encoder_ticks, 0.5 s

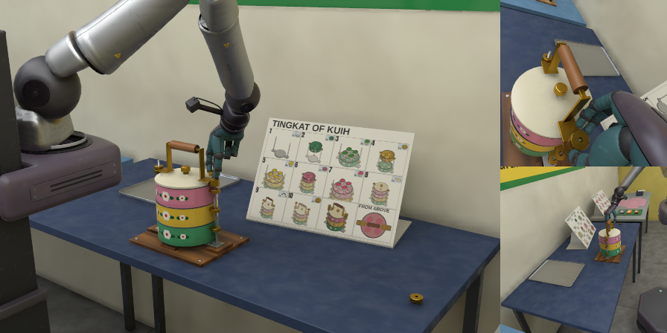R joints 57 55 45 108 6 26 -79, 474 -32 212, -13 11 -99, 65 76 -1, 29, tips 15 25 124, 23 69 125, 6 68 125, -10 41 62, -21 40 57. Torso joints 835. Base. Camera -583 -958 659, 75 58 -30, 61 -79 -1
2694,2673,2556,3282,2118,2342,1150,29,15,25,124,23,69,125,6,68,125,-10,41,62,-21,40,57,835,0,0,2048

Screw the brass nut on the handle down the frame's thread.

2689,2688,2559,3250,2094,2404,1119,26,15,28,124,23,67,125,6,66,125,-10,40,66,-21,39,59,835,0,0,2048
